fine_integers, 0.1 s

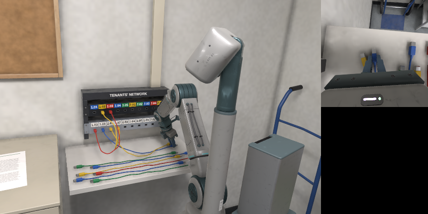R 573 -294 15, -3 -42 -91, -100 9 -1, 13. Base. Camera -416 627 660, 74 -61 -30, -62 -78 5
57323,-29430,1512,18821,-20679,4186,1278,0,0,0

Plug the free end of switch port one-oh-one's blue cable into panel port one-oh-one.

57113,-29217,1803,18835,-20678,4172,0,23,0,-4
